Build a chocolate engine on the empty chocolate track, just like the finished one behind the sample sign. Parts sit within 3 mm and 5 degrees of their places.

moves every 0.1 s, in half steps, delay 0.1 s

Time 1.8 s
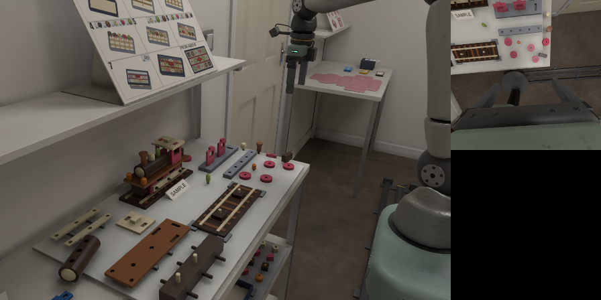C525 R556570515500600500546500589110e608494443

hold
R496504493500502500500
R490510483500506500500
R480518464500514500500
R468528445500522500500
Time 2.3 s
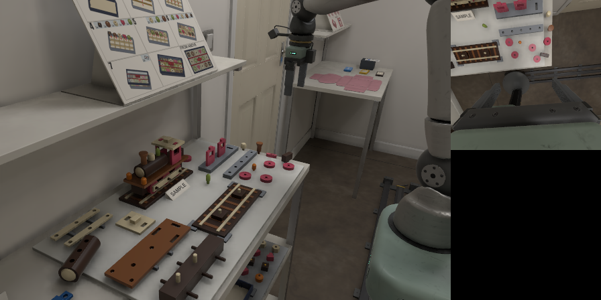C525 R554571512500600500550500587110e608494442

R458536428500528500500
R452542420500532500460
R451546416500532500460
R449546413500532500460
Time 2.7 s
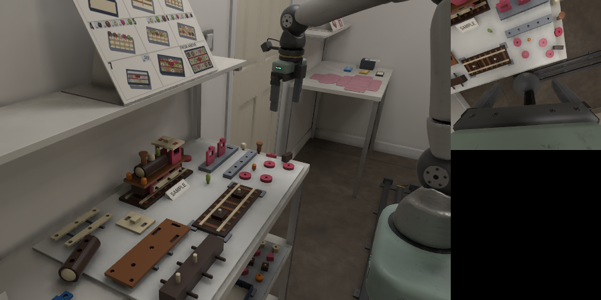C525 R545580496500600500567500574093e608493438

R451544414500534500477
R451544416500534500500
R449546415500534502500
R449546415498534501500
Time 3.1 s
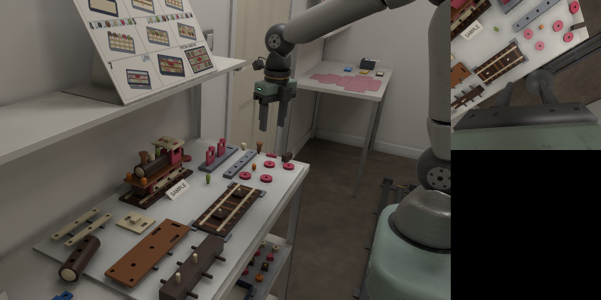C525 R534590478500600501584499555054e605493435

R451544414498534500500
R451544414500534500500
R449544415500532500500
R449544415500534500500
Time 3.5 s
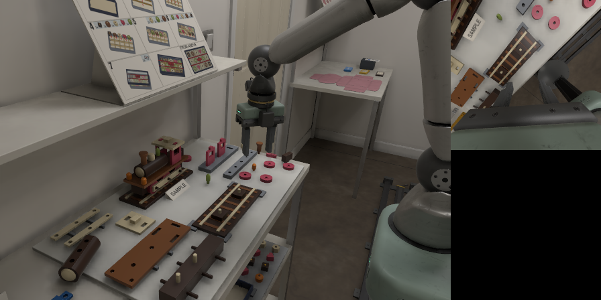C525 R524598461501600500594499534054e598494435

R449546415500534502500
R451546416500534502500
R451544416500534500500
R449546413500534500500
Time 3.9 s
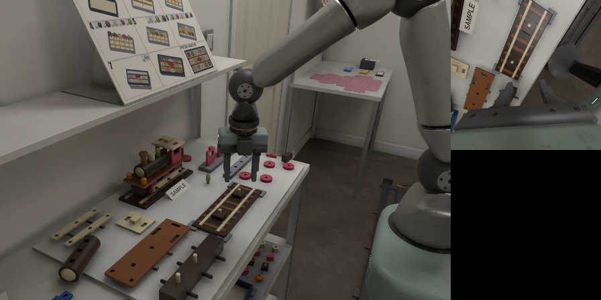C525 R512610440501600500600499506054e586498433

R449546413500534502500
R451544416500532502500
R451544416500532502500
R451546416500534500500
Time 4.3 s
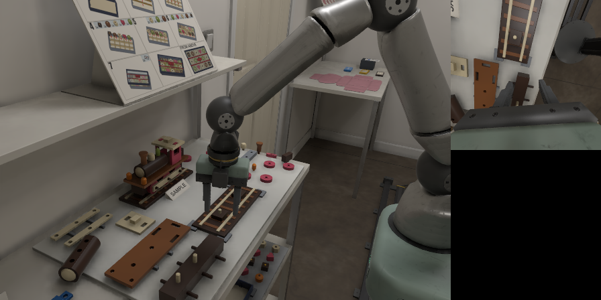C525 R500620421500600500598500481054e573504427

R452542420500532500500e445540464
R457538425500528502500e453538466
R467530442500522502500
R477522461500516500500
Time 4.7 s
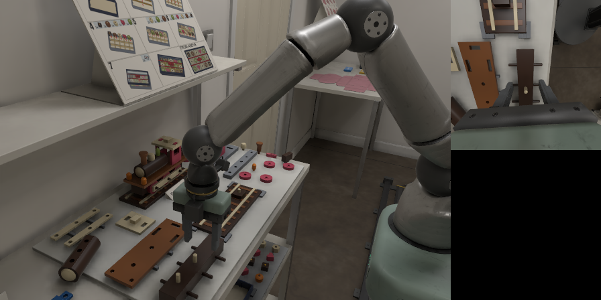C525 R491629404500600500591500459054e561513419

R488512481500510500500
R496504493
R500498498500500502500
R500500500
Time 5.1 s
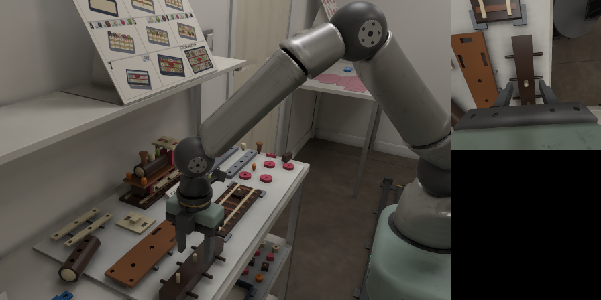C525 R488631400500600500588500453054e557516415

R500500500
hold
hold
R500506500
R500516498
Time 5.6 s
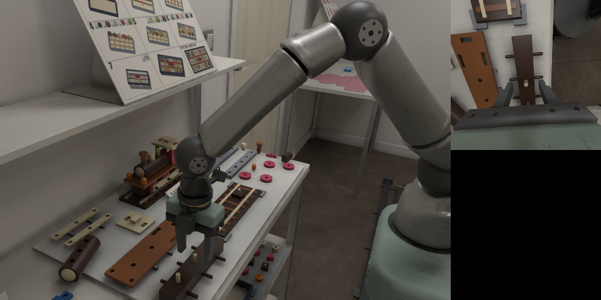C525 R488631400500600500589500453054e557516415

R499528498
R499532498
R500528498
R500520498
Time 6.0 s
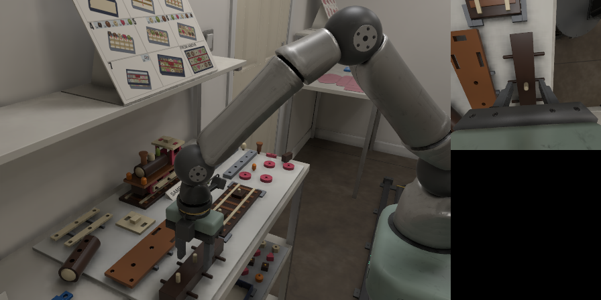C525 R488636400500600500589500453054e555518415

R500512500
R500506500
R500502500
R500502500500500500479
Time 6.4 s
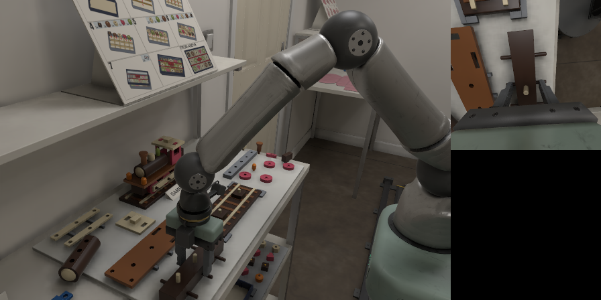C525 R488639399500600500589500453054e554520414

hold
hold
hold
hold
hold
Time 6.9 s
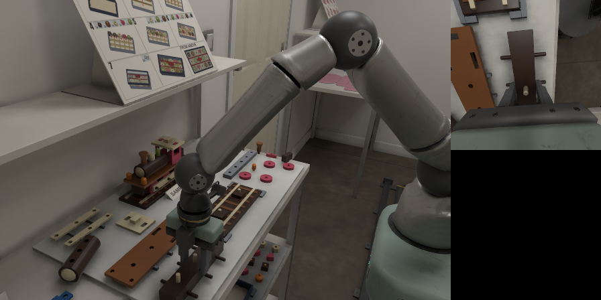C525 R488639399500600500589500454039e554520414

R500492500
R500482500
R501466504
R503450511
R511436538
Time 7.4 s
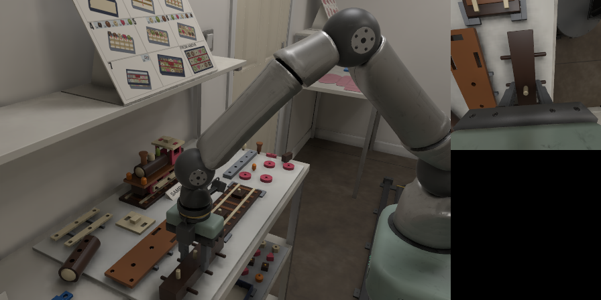C525 R488636400500600500589500454039e555518415

R521436565
R528448587
R530462594
R531474598e534476547
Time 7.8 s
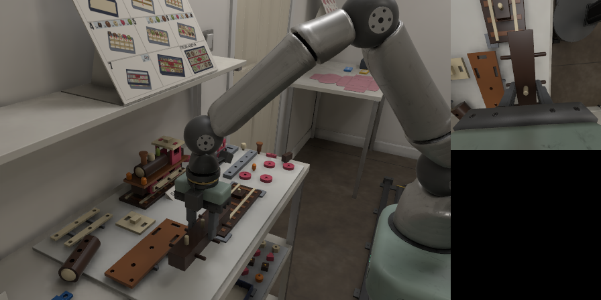C525 R492623413500600500589500454039e564510421

R532482603
R532490603
R533498601
R533506601
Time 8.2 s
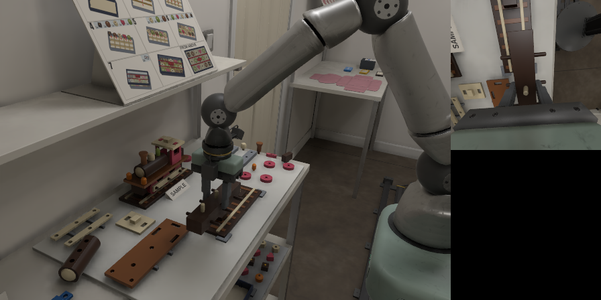C525 R499619435500600500589500454039e571506430

R531514600
R527526589
R525534574
R515532547
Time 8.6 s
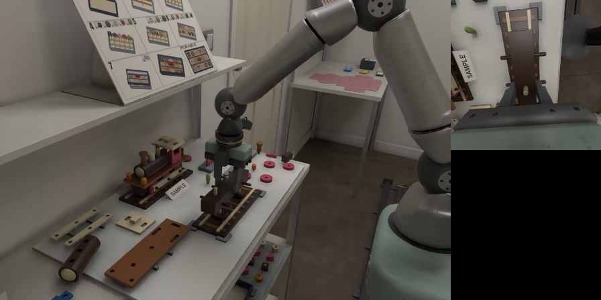C525 R506623456500600500589500454039e573506439

R508524525
R502512509
hold
hold
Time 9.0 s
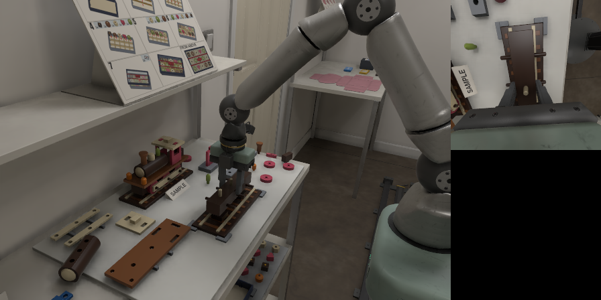C525 R508629463500600500589500454039e571508442

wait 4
R500500498
hold
R501502496
R501504496
R500508498
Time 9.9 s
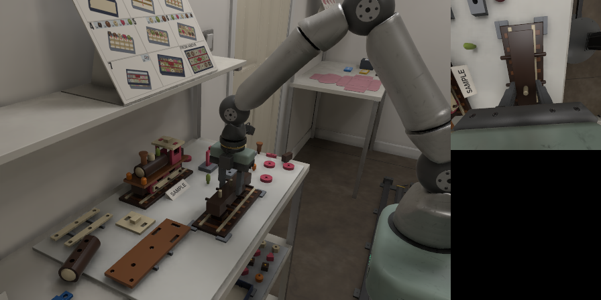C525 R508629462500600500589500454039e571508442

R500508500
R500510500
R500510500
R500508500
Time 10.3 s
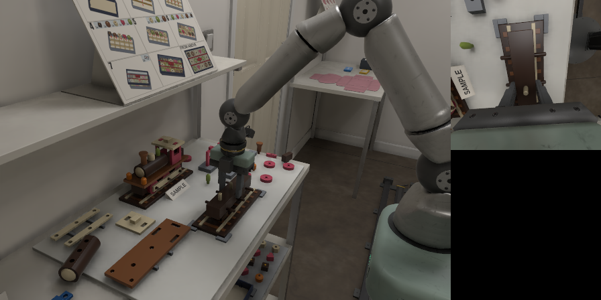C525 R508632462500600500589500454039e569509443

hold
hold
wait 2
R500500500500500500510
R500500500500500500509
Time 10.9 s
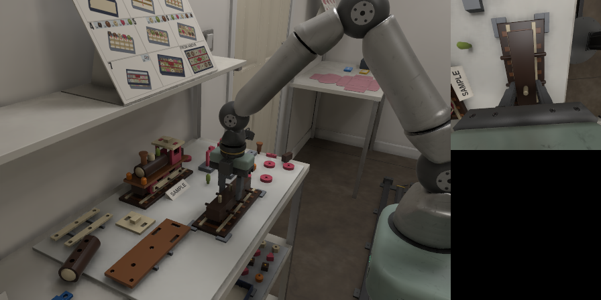C525 R508633462500600500589500454039e569510443

hold
hold
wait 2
R500496500
R500488500
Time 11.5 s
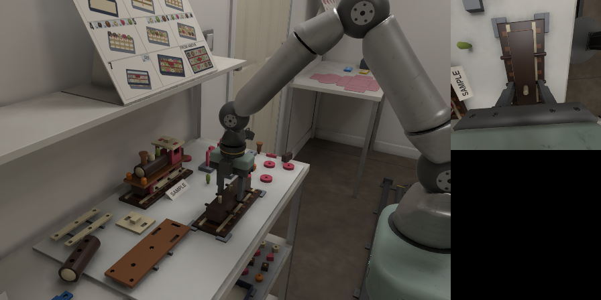C525 R508633462500600500589500454048e569510443

R500476500
R500466500
R500460500
R500460500
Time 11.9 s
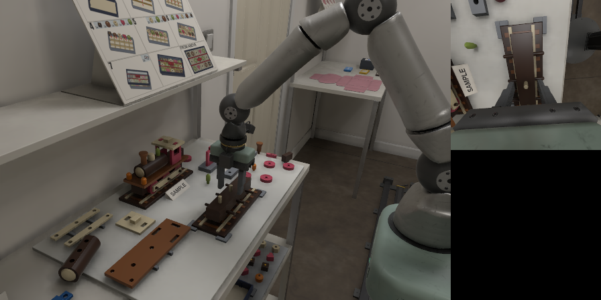C525 R508627462500600500589500454048e571508442

R500466500
R500476500
R500488500
hold
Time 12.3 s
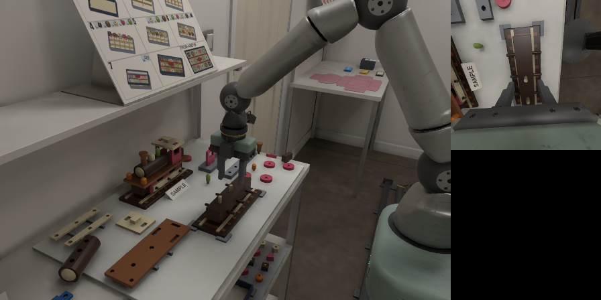C525 R508621462500600500589500454048e575505440

hold
B500499500
B500493500
B500480500
B500466500
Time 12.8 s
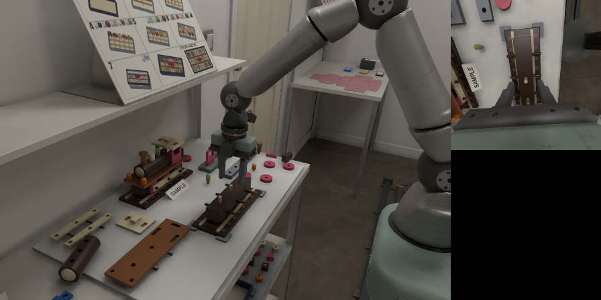C525 R509621464500600500589500454048e576505441

B500454500
B500446500
B500441500
B500440500
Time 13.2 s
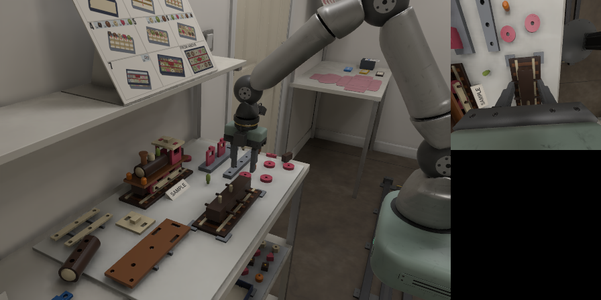C525 R519621482500600500589500454048e584505457

B500442501
B500448501
B500457500
B500469500
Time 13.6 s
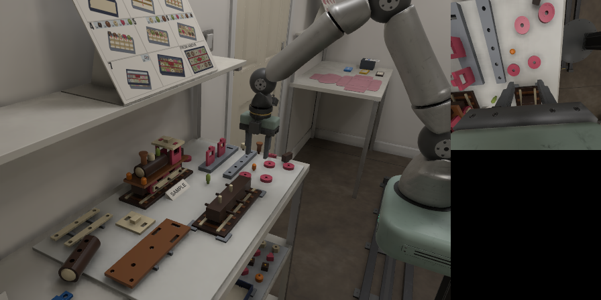C525 R531620504500600500589500454048e596505480

B500482500
hold
hold
hold
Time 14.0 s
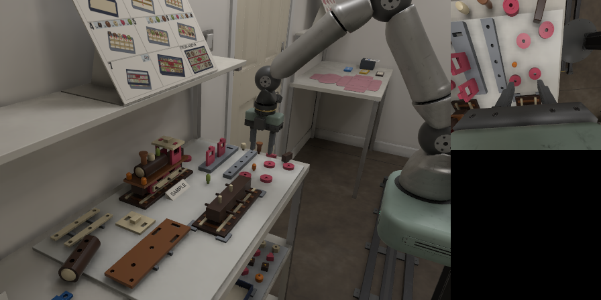C525 R534620510500600500589500454048e600505488

hold
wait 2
R500502500
R500514500e500514500
R500532500e500532500
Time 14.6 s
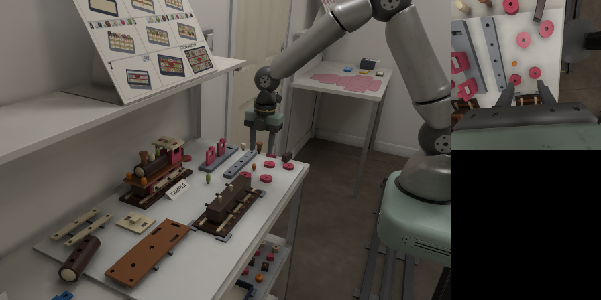C525 R533621510500600500589500454048e600505488

R500544500e500542500
R500548500e498544501
R500548500e498544501
R500538500e502540499
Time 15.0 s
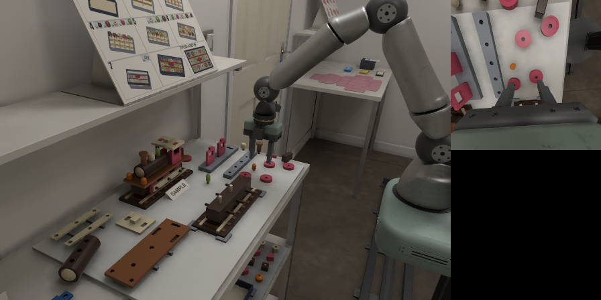C525 R533628510500600500589500454048e600513488

R500522500e507530498
hold
hold
R500502500
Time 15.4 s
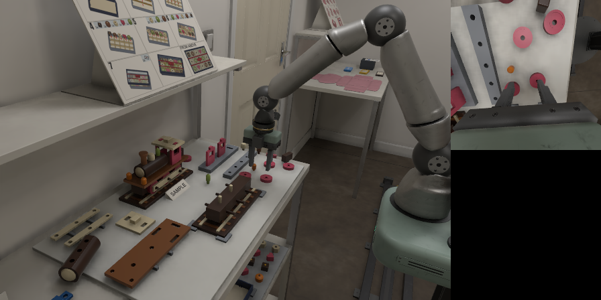C525 R533635510500600500589500454048e600520488

hold
hold
R500500498498498501500
R500500498493494504500
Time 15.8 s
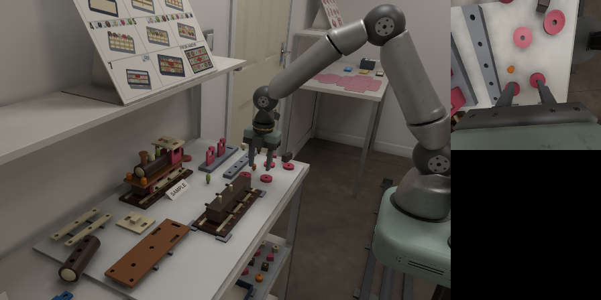C525 R533635510500600500589500454048e600519488

R503502497486488507500
R505502495482484508506
R506504493477482509500
R506504493475478508500
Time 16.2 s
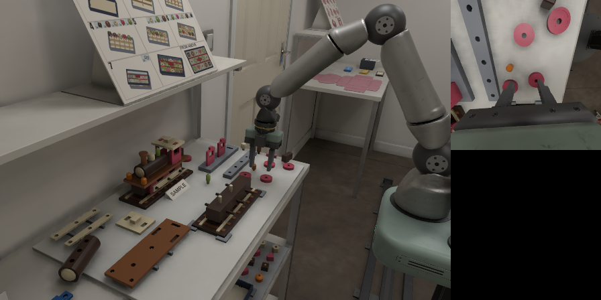C525 R534635509496599491592500461050e602519492

R506502493473478508500
R506500491471478507500
R508502492471478507500
R508502492472478505500
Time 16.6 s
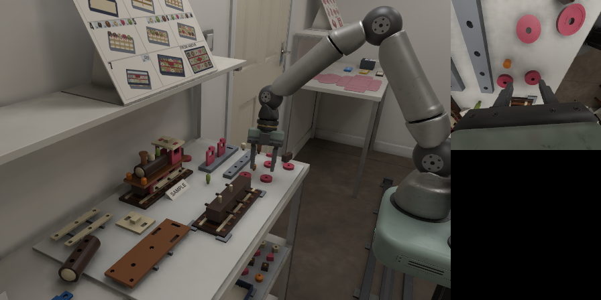C525 R536636507493595470597499477054e604521502

R510500492470478505500
R510498492470478503500
R510500494475480502500
R508500494477484501500
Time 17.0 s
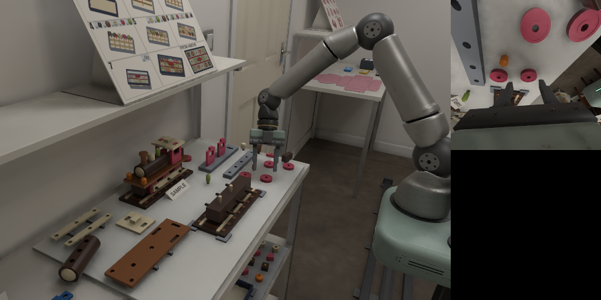C525 R538636506497586450600500494054e604527512

R507500496484488500500
R505500497490492500500
hold
hold
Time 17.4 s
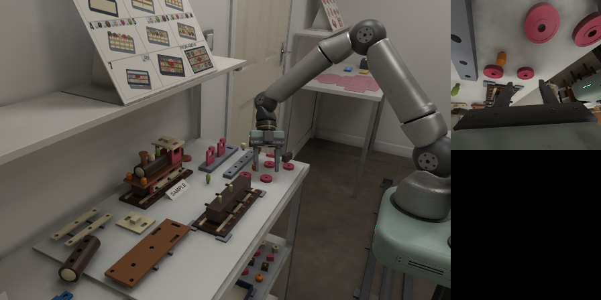C525 R539636505502580440600500503054e603531517

hold
hold
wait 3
R500510498
R501520496
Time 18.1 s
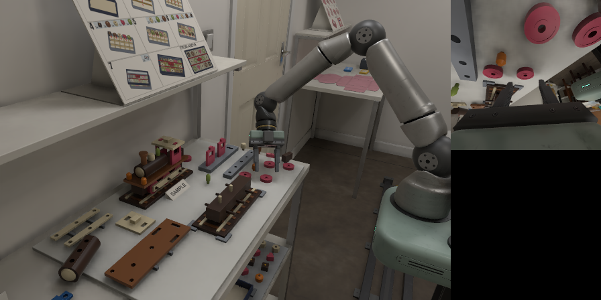C525 R539636505502579439600500504054e603531517

R501526494
R501524494
R499516496
R499510498
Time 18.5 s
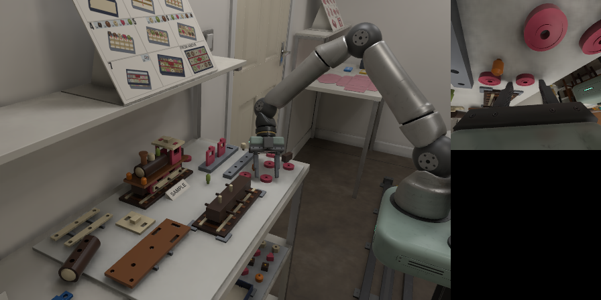C525 R539641503502579439600500504054e601533519

hold
hold
R502500500500500500479
hold
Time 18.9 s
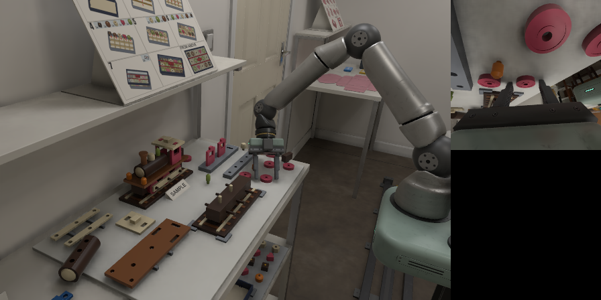C525 R539642503502579439600500504054e601534519

R500500500
hold
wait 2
R500492500
R500484500
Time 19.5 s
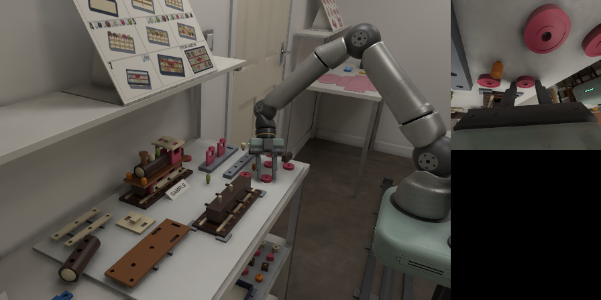C525 R539642503502579439600500504039e601534519

R500468500502496500500
R500456498508494500500
R501452494518488502500
R500454492526482502500
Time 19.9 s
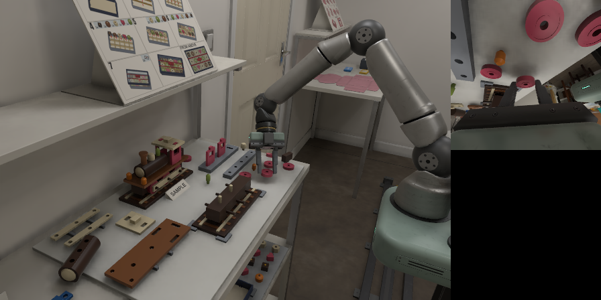C525 R539636503503581441600500506039e603530515

R499460487530480503500
R498468483530480505500
R497474481530478505500
R497478481529478507500
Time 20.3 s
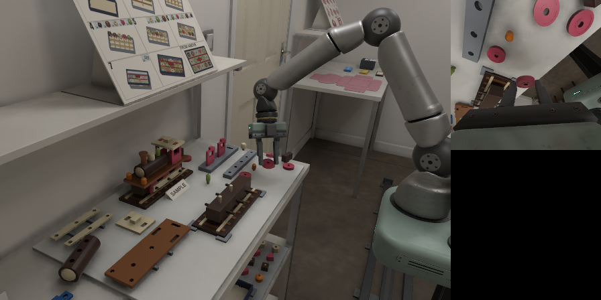C525 R539627500508591460598501520039e606521503

R495482478531480510500
R494486476531480510500
R493490471528480511500
R495490472528480513500
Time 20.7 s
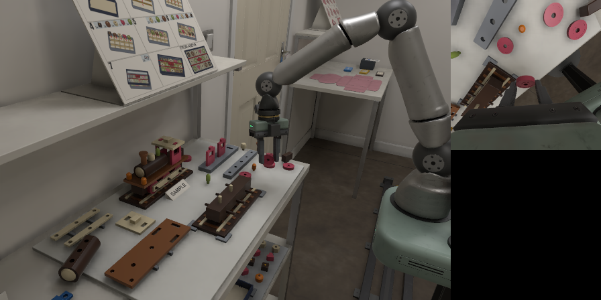C525 R538623496506598483593500536039e609516492

R495492472528480513500
R491496469528480513500
R489500469527480515500
R489502469525480516500
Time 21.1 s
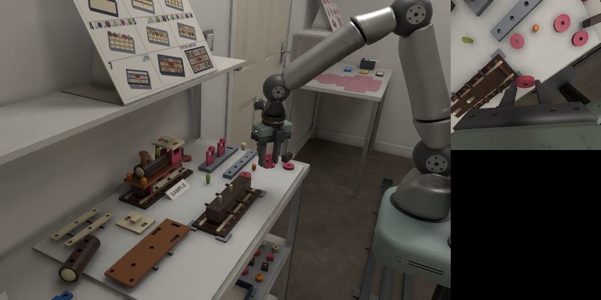C525 R537621489497600505587500550039e613512483

R489504469524480518500
R490506467524480518500
R492510467524480518500
R489512470524480520500
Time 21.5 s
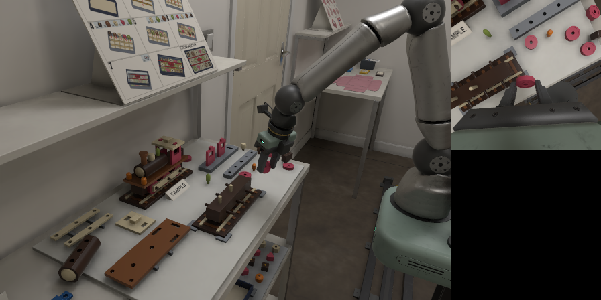C525 R534622482482596522578500563039e616510475

R489516470523480522500
R489518470523480524500
R488522472521480524500
R490524475519480523500e480508481
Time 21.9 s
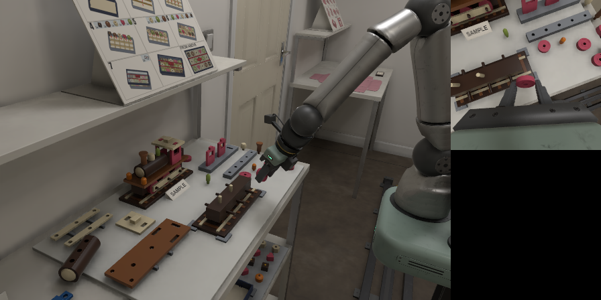C525 R532626475463586534568500574039e615510469

R489526479519478525500
R490528481519478525500
R490530483517482525500
R490528489513484522500
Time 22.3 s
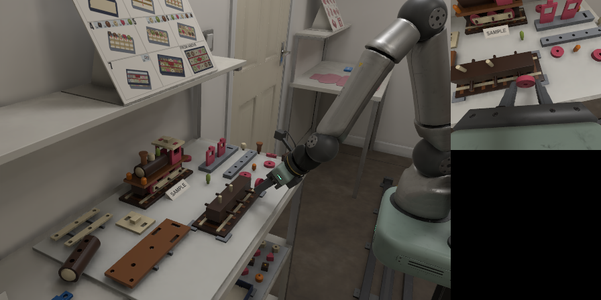C525 R530632470443573538555499584039e609513464

R494520492508488516500
R497512495503492511500
R499508498
R500502500501498502500
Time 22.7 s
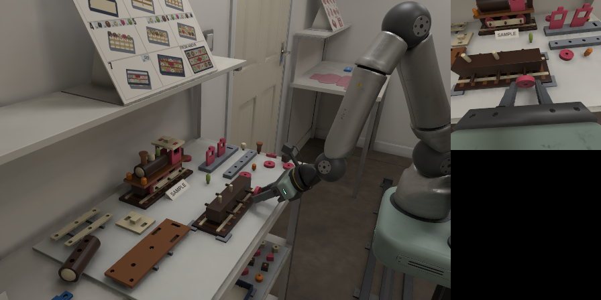C525 R529637469431562537547500588039e601517463

R500500500
hold
hold
hold
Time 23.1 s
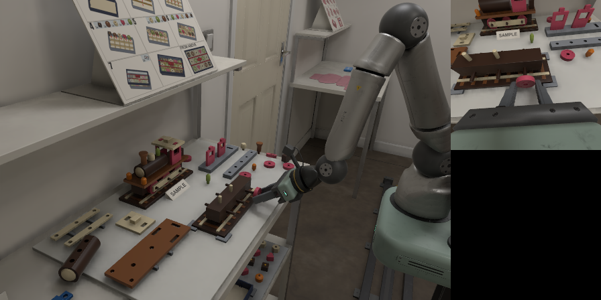C525 R529637468430561537546500589039e601517463

hold
R498500501
hold
R495500503
R491500504
R490500506
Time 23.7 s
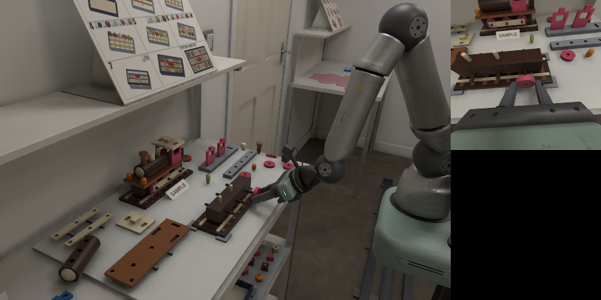C525 R528637469430561537546500589039e600517463

R490500506
R485500509
R481500512
R481500510
